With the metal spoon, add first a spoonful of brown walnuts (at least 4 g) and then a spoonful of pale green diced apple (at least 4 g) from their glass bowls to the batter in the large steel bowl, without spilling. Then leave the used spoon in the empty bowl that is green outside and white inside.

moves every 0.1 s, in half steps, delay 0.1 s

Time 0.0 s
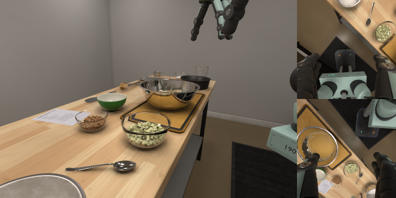C518 R558489416500600500532500405152t500408677i515590678m485590678e647427414 L546490309500600500468500595152t500592677i515409678m485409678e628437279

R500502500 L500502500
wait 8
R499504497
R495508494500508500500t500504500i500497500m500497500
R485514487500518500500t500507500i500493500m500493500
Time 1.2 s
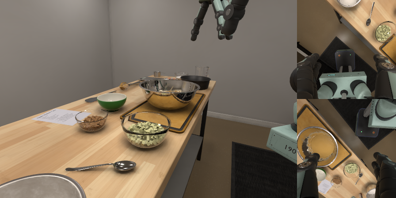C518 R558489415500600500531500405152t500408677i515590678m485590678e646427414 L546490309500600500468500595152t500592677i515409678m485409678e628437279

R471526475500532500500t500510500i500490500m500490500
R457536463500546500500t500510500i500490500m500490500
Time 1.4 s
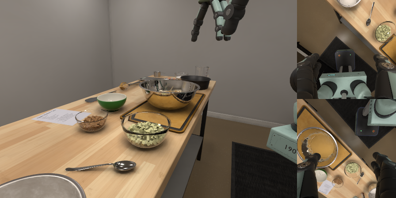C518 R556491414500600500523500403148t500414677i515584679m485584679e643427414 L546490309500600500468500595152t500592677i515409678m485409678e628437279

R449542458500554500500t500509500i500490500m500490500
R446544455500558500500t500507499i500490499m500490499
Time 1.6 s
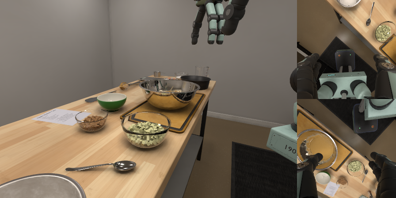C518 R551494410500600500505500400134t500421677i515578679m485578679e638427415 L546490309500600500468500595152t500592677i515409678m485409678e628437279

R445544453502560501500t500506499i500490499m500490499
R445544453502562501500t500506500i500490500m500490500
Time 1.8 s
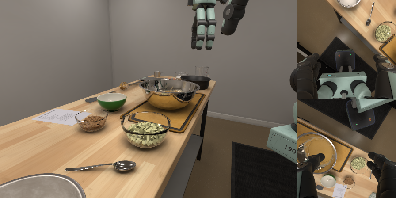C518 R545499405501600500484501401123t500425677i515571678m485571678e631428415 L546490309500600500468500595152t500592677i515409678m485409678e628437279

R445546453499562502500t500507500i500490500m500490500
R445546453499560502500t500508500i500489500m500489500
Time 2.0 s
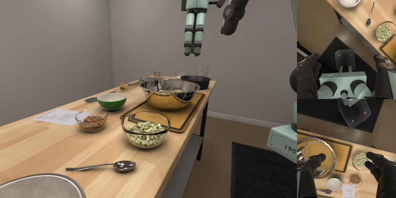C518 R539504400501600501462501408113t500429677i515565678m485565678e624430416 L546490309500600500468500595152t500592677i515409678m485409678e628437279

R445546453499560502500t500508500i500488500m500488500
R445546453501562503500t500508500i500488500m500488500
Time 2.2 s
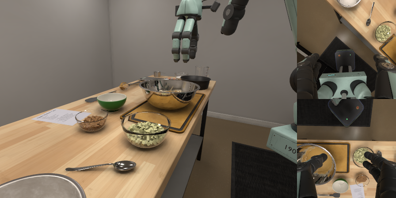C518 R533508395501600501443501418101t500434677i515558678m485558678e616432416 L546490309500600500468500595152t500592677i515409678m485409678e628437279

R446546451501564503500t500508500i500489498m500489498
R445546450500564500500t500509500i500489492m500489492
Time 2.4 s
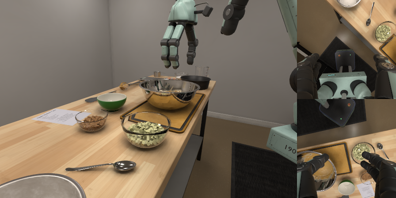C518 R527513390501600501425501433089t500439677i515551678m485551678e609434415 L546490309500600500468500595152t500592677i515409678m485409678e628437279

R441548448500564500500t500509500i500489488m500489488e425532492
R440550446499568502500t500509500i500490485m500490485
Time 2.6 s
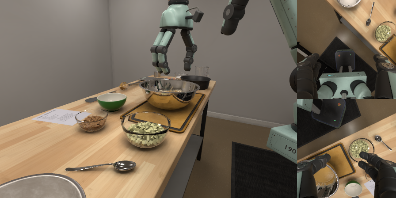C518 R521518385502600501412502453076t500444677i515543673m485543673e600438414 L546490309500600500468500595152t500592677i515409678m485409678e628437279

R438552445499570502500t500509496i500490490m500490490
R436552444499572502500t500510490i500490494m500490494
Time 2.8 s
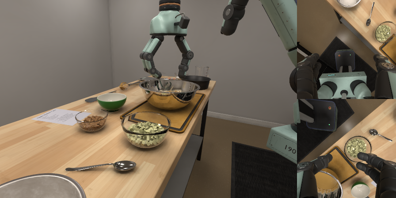C518 R515523379502600500403502476063t500450676i515536663m485536663e592441412 L546490309500600500468500595152t500592677i515409678m485409678e628437279

R434554440500572500500t500511486i500490498m500490498
R431556438500576500500t500510486i500494499m500494499
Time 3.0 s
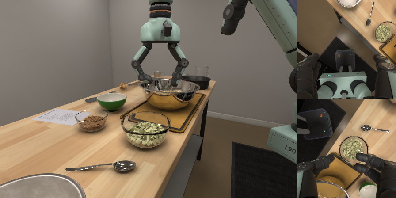C518 R508528373502600500400502502050t500457670i515530660m485530660e584446408 L546490309500600500468500595152t500592677i515409678m485409678e628437279

R428558436501578503500t500510491i500495500m500495500
R426558435501580503500t500508496
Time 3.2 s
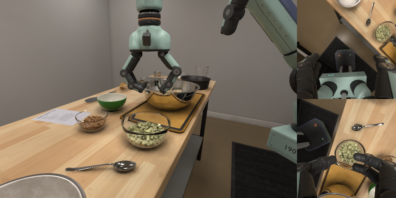C518 R501534366503600499405503530039t500464661i515526660m485526660e576451402 L546490309500600500468500595152t500592677i515409678m485409678e628437279

R426558435499580502500t500507499
R426558435499580502500t500505500
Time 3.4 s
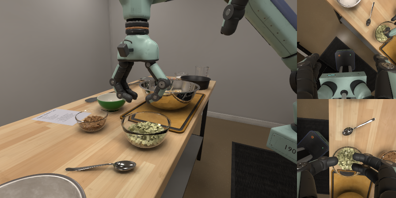C518 R493540359503600499417503556032t500469658i515524660m485524660e568458396 L546490309500600500468500595152t500592677i515409678m485409678e628437279

R425558436501578503500e440570435
R427556437501576503500t500504499i500499499m500499499
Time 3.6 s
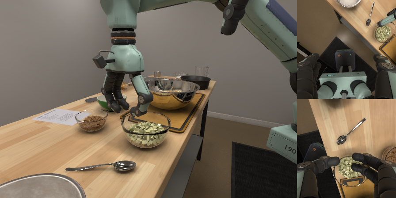C518 R485546352502600498436503577028t500472658i515524660m485524660e561466388 L546490309500600500468500595152t500592677i515409678m485409678e628437279

R430552442499574502500t500501500i500501500m500501500
R437546450499564502500i500499500m500499500
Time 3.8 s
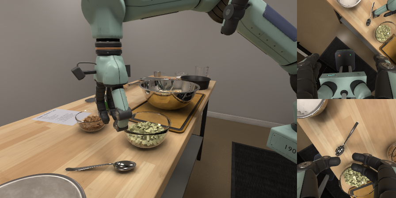C518 R477552346502600498460503591026t500474658i515523660m485523660e556475380 L546490309500600500468500595152t500592677i515409678m485409678e628437279

R449538458501552503500t500501501i500500501m500500501
R463528470501538503500
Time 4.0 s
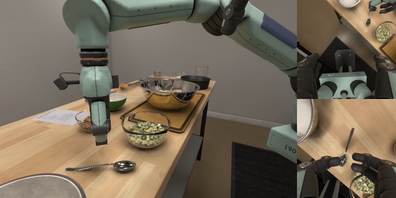C518 R471556341502600498481503598026t500474658i515523660m485523660e552484373 L546490309500600500468500595152t500592677i515409678m485409678e628437279

R476516481498524503500t500501500
R488508492499510502500
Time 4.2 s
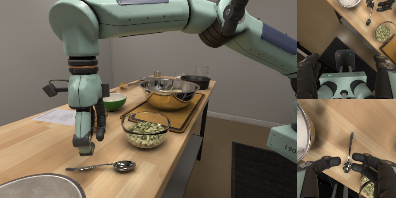C518 R468559338501600498494502600025t500475659i515523661m485523661e550489369 L546490309500600500468500595152t500592677i515409678m485409678e628437279

hold
hold
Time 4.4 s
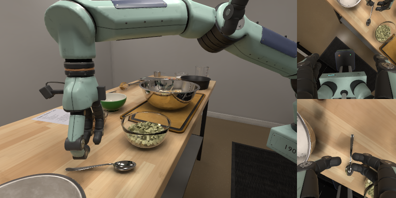C518 R467559337501600497496503600025t500475658i515523661m485523661e550490369 L546490309500600500468500595152t500592677i515409678m485409678e628437279

hold
R497508505501500503500
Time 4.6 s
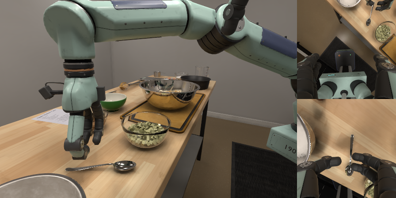C518 R467559337501600497496503600025t500475658i515523661m485523661e550490369 L546490309500600500468500595152t500592677i515409678m485409678e628437279

R489518509499502504500
R480534515499500504500
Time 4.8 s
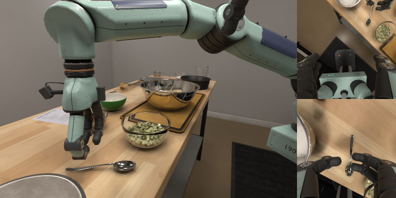C518 R466560338499600498496502600025t500475658i515523661m485523661e550490370 L546490309500600500468500595152t500592677i515409678m485409678e628437279

R476546517499500504500
R481552514499500504500
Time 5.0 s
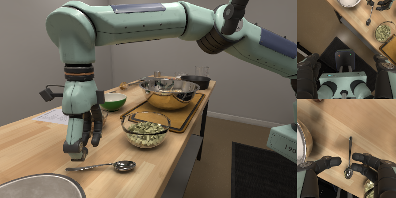C518 R464564339498600497496503600025t500475658i515523661m485523661e549493370 L546490309500600500468500595152t500592677i515409678m485409678e628437279

R488548506499500504500
R496536502 L503502499
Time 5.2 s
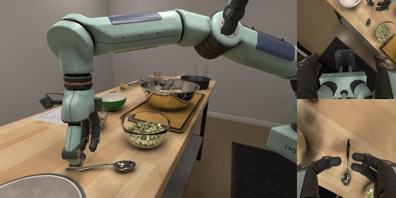C518 R462569341497600497496503600025t500475658i515523661m485523661e548495371 L546490309500600500468500595152t500592677i515409678m485409678e628437279

R500524500
R500512500
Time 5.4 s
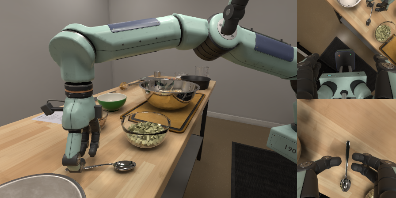C518 R462573341496600497496503600025t500475658i515523661m485523661e548495372 L546490309500600500468500595152t500592677i515409678m485409678e628437279

hold
hold
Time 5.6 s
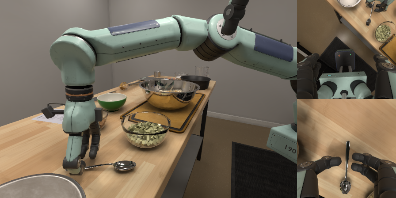C518 R461573341496600497496503600025t500475658i515523661m485523661e548495372 L546490309500600500468500595152t500592677i515409678m485409678e628437279

hold
R500510500
R500520500
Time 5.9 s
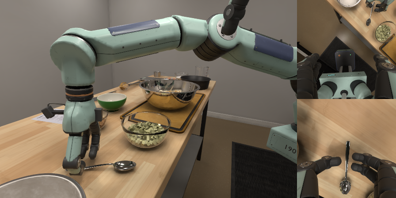C518 R461574341496600497496503600025t500475658i515523661m485523661e548496372 L546490309500600500468500595152t500592677i515409678m485409678e628437279

R500528500
R500528500
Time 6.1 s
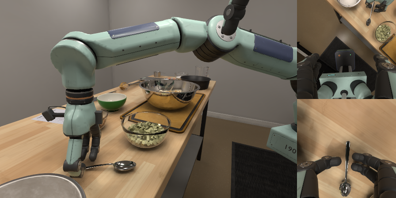C518 R461577341496600497496503600025t500475658i515523661m485523661e548497372 L546490309500600500468500595152t500592677i515409678m485409678e628437279

R500522500
R500512500
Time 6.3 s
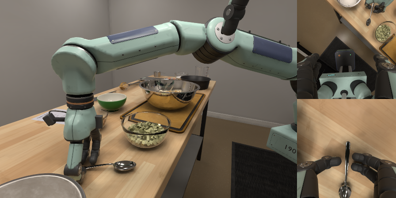C518 R461579341496600497496503600025t500475658i515523661m485523660e547497372 L546490309500600500468500595152t500592677i515409678m485409678e628437279

R500508500m500501500
Rt500501500i500498499m500499500
Rt500505500i500494500m500496501
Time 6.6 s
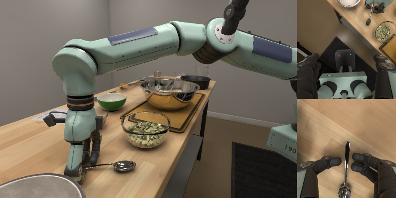C518 R461579341496600497496503600024t500475658i515523660m485522659e547498372 L546490309500600500468500595152t500592677i515409678m485409678e628437279

Ri500495500m500496501
Rt500504500i500495500m500496501
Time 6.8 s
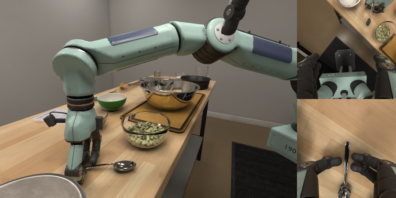C518 R461579341496600497496503600018t500479658i515519660m485520659e547498372 L546490309500600500468500595152t500592677i515409678m485409678e628437279

Rt500503500i500495500m500496501
Rt500503500i500495500m500496501
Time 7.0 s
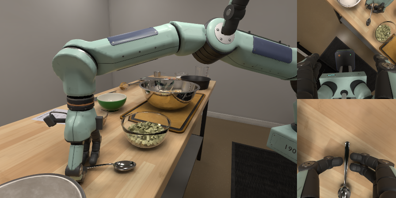C518 R461579341496600497496503600014t500481659i515517660m485518659e547498372 L546490309500600500468500595152t500592677i515409678m485409678e628437279

Rt500503500i500495500m500496501
Rt500504500i500495500m500496501
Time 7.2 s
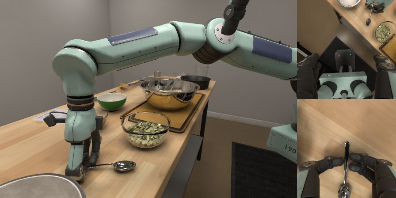C518 R461579341496600497496503600009t500482659i515514660m485516659e547498372 L546490309500600500468500595152t500592677i515409678m485409678e628437279

Rt500504500i500495500m500496501
Rt500501500i500498500m500496501
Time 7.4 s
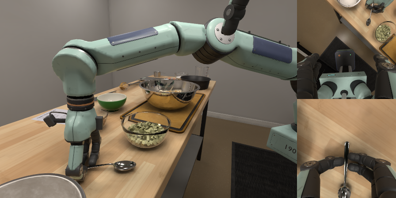C518 R461579341496600497496503600005t500484659i515512661m485513659e547498372 L546490309500600500468500595152t500592677i515409678m485409678e628437279

Rt500499500i500500499m500499501
Rt500503498i500497498m500499499
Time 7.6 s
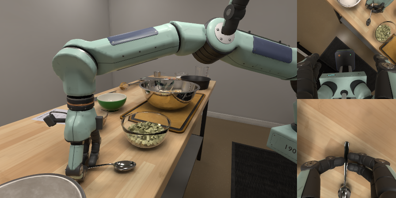C518 R461579341496600497496503600005t500484659i515511660m485512660e547498372 L546490309500600500468500595152t500592677i515409678m485409678e628437279

hold
hold
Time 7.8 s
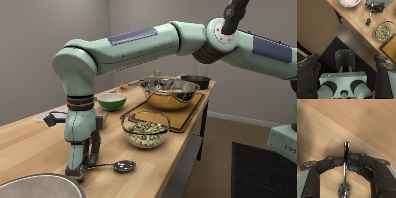C518 R461579341496600497496503600005t500485658i515511660m485513659e547498372 L546490309500600500468500595152t500592677i515409678m485409678e628437279

hold
R501502498
R501496498
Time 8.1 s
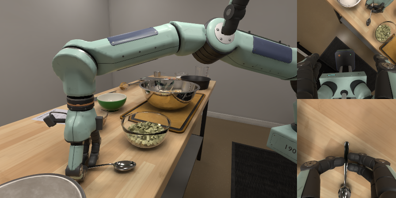C518 R461579341496600497496503600005t500485658i515511660m485513659e547497372 L546490309500600500468500595152t500592677i515409678m485409678e628437279

R501484498
R500468500
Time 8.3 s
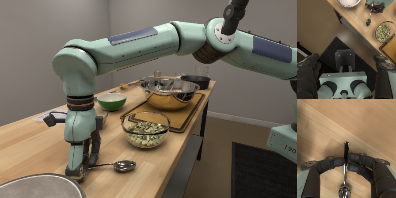C518 R462578341496600497496503600004t500485658i515511660m485513659e548497372 L546490309500600500468500595152t500592677i515409678m485409678e628437279

R500448500i500497499m500498500
R498434503501498503500
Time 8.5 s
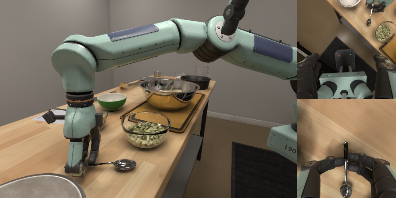C518 R461574341496600497496503600003t500486658i515510660m485512659e548495371 L546490309500600500468500595152t500592677i515409678m485409678e628437279

R494424513501494506500t500502499
R490416525503488507500m500498499
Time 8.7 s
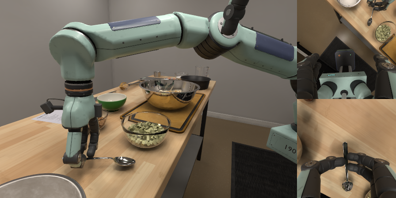C518 R461567341494600497495503600002t500486658i515510660m485512660e549491372 L546490309500600500468500595152t500592677i515409678m485409678e628437279

R484414537503482509500
R477416547503474514500i500497499
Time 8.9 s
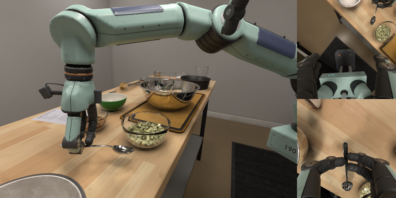C518 R459557345491600498490501599002t500486658i515510660m485512660e551487373 L546490309500600500468500595152t500592677i515409678m485409678e628437279

R466426559505468518500
R459438564505462521500e510476548
